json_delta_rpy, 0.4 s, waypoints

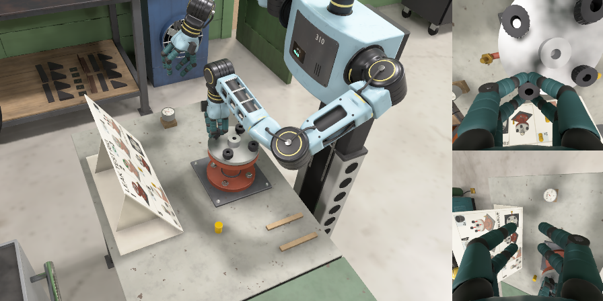R 419 -286 289, 37 -5 -93, -93 -5 -37, 31, tips 18 -23 131, 19 23 131, -19 24 131, -19 -24 131. L 369 -65 184, 0 0 -100, 19 98 0, 0, tips 19 7 129, 19 -6 130, -19 -10 130, -19 11 131. Base. Camera 817 791 1073, -35 -61 -71, -90 44 6

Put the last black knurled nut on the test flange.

{"right": {"position": {"x": 0.0, "y": 0.2, "z": 0.1}, "thumb": {"thumb_x": 0.0, "thumb_y": 0.1, "thumb_z": 0.0}, "middle": {"middle_x": 0.0, "middle_y": 0.3, "middle_z": -0.2}, "ring": {"ring_x": 0.0, "ring_y": -0.4, "ring_z": -0.3}}, "left": {"position": {"x": -0.3, "y": 0.8, "z": -9.1}, "rotation": {"roll": -0.3, "pitch": -0.2, "yaw": 0.0}, "thumb": {"thumb_x": -0.9, "thumb_y": -6.4, "thumb_z": -2.9}, "index": {"index_x": 0.0, "index_y": 12.9, "index_z": -6.4}, "middle": {"middle_x": 0.0, "middle_y": 15.4, "middle_z": -7.6}, "ring": {"ring_x": 0.0, "ring_y": -16.8, "ring_z": -7.9}}, "base": {"forward": -0.1, "left": 0.1, "turn_left": 0.0}}
